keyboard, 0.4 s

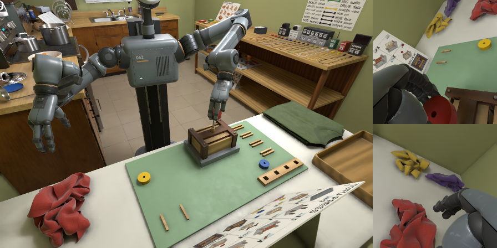R -421 419 490, 0 100 0, -3 0 -100, 96, tips 16 -12 122, 29 106 123, 6 107 124, -13 40 66. L 119 456 684, -2 100 1, 27 0 96, 48, tips 16 -13 124, 26 -78 125, 6 -78 125, -14 -42 56. Camera 672, 0 60 80, 100 0 0

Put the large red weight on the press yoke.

L> f3 x15
